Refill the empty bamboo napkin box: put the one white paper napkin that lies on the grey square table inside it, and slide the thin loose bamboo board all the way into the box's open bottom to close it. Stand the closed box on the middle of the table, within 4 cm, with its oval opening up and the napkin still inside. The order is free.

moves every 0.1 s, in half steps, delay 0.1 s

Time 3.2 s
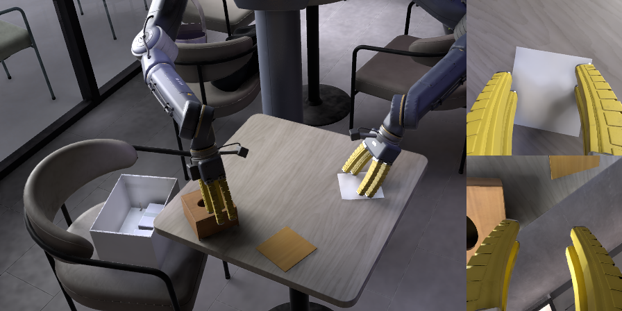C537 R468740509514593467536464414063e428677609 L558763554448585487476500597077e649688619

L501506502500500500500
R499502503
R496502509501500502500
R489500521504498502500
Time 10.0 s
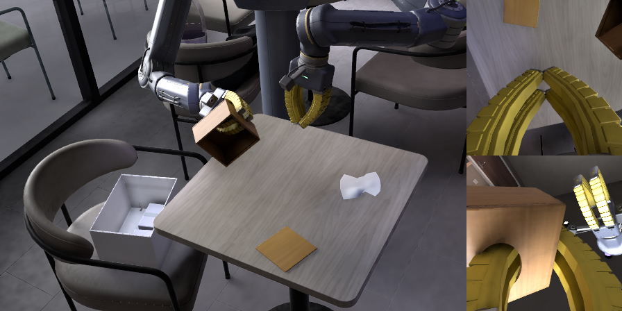C537 R487696549551470419565452559002e415732670 L520694536483598492418490556000e607657575

R515476521463510502500e534518509 L475464487506486494500
R514476519465508501500 L475464487507486496500
R511476517465510501500 L474464488507486496500
R510482515465512501500 L474464488506488494500
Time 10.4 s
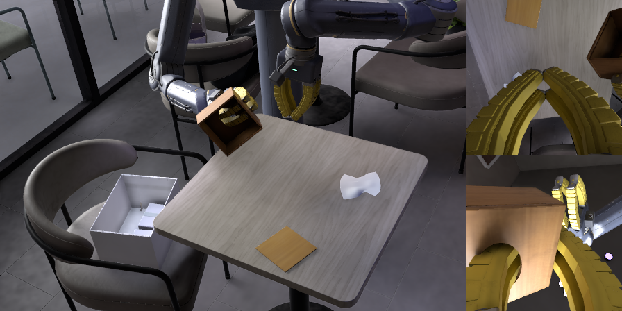C537 R489691553546450426570470564002e422735672 L515686534487599496412491547000e598650571

R505488511467516500500 L475462487506488494500
R502494503468518498500 L475462487506486494500
R501496502470518497500 L476464489504486495500
R499496503469518496500 L474466488504486495500
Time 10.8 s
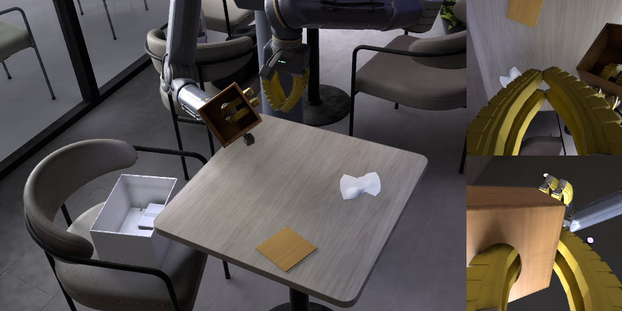C537 R490689555537433435578484560002e432738671 L509678531492600499408493538000e589642568

R499496503469520496500 L469466488506486494500
R501496502470520497500 L454472494509482492500
R501496502470520497500 L436480500511478491500
R499496503470518497500 L415488503511474491500
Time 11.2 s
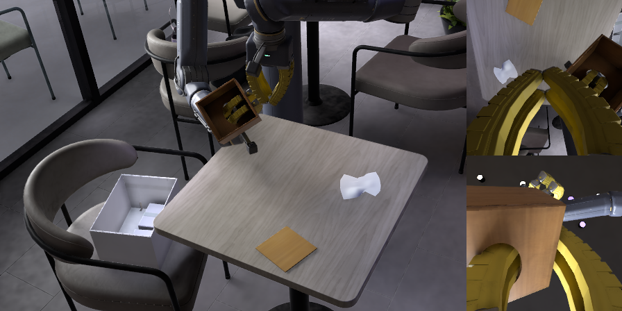C537 R490688555526419448586496550002e444738667 L499672530497600505403496525000e575634567

R501496502472516496500 L401496507513470490500
R501496502479512497500 L396500511511470488500
R501498502487508498500 L405502510511472488500e375464519
R500498500494504501500 L429500507509480492500
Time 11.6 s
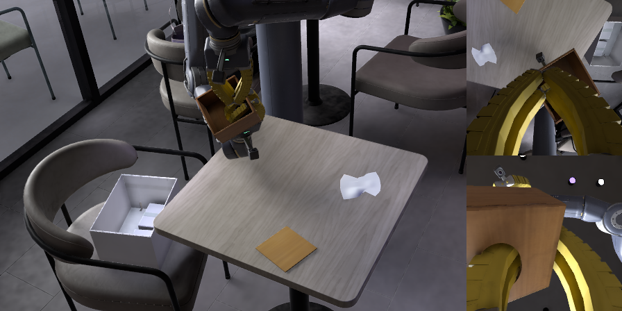C537 R490688556520411459591501542002e451737662 L478672532504599515400503503000e548628569

L453498503504486495500
L478500502
L494500501500498500500
hold
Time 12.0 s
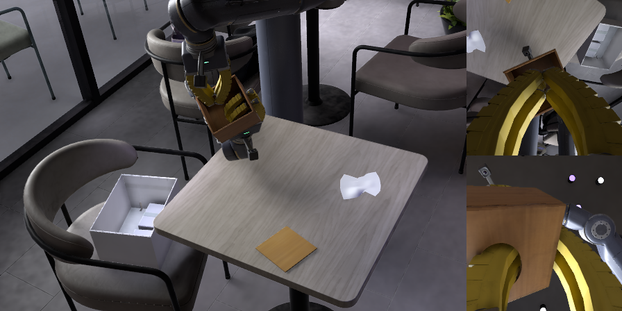C537 R490688556521411460591502542002e451736662 L472672533505598517400506497000e539626572

hold
L515500498497504502540
L534502498495508503540
L563504496492514505540
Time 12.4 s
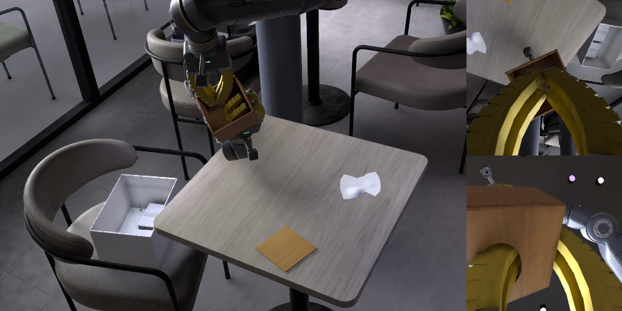C537 R490688556521411460591502542002e451736662 L475672532504599515400505499004e544627570

L583506498488520507540
L598508495486524511540
L601508496486526511540
L599514500486526511529
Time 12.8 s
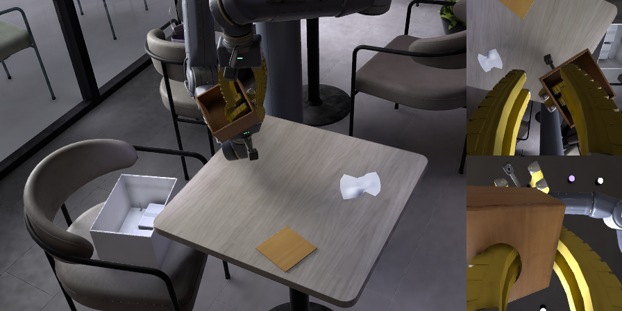C537 R490688556521411459591502542002e451736662 L495673531499600504401498516056e571631567

L595524505486526508500e620540510
R500500500 L582544510486526508500
L570562518486526508500
L562574525485526510500
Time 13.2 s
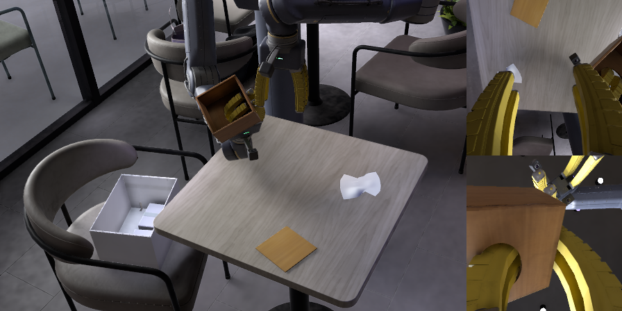C537 R490688556521411459591502542002e451736662 L513682533492599494407494536072e596642570

L560580529486526511500
L560584529486526511500
L560586529485526510500
L560584529485526510500
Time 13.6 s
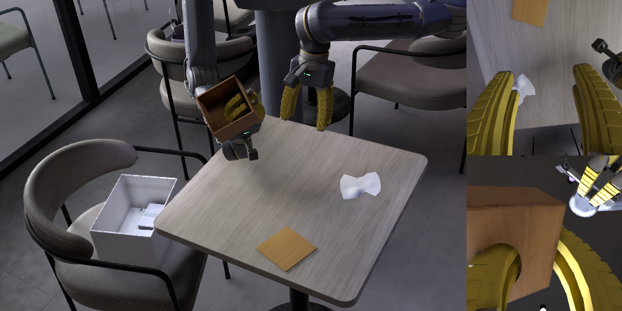C537 R490688556521411460591502542002e451736662 L526700539482597485416493554072e617656579

L558582530485526510500
L557580528486526511500
L557580528486526511500
L560582529485524510500
